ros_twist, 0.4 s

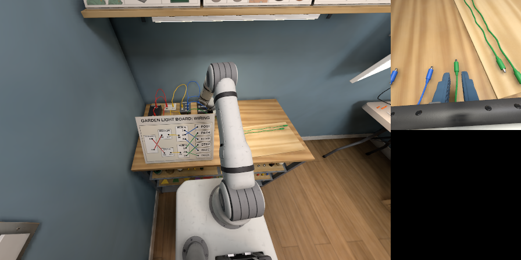R 631 -125 69, -9 -72 -69, -99 13 0, 19. Base. Camera -2 145 772, 59 -4 -80, -7 -100 0

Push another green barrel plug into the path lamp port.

twist: {linear: {x: 0.001, y: -0.005, z: -0.012}, angular: {x: -0.04, y: 0.02, z: 0.01}}
gripper: {position: 0.019}
cmd_vel: {linear: {x: 0.000, y: 0.000}, angular: {z: 0.000}}
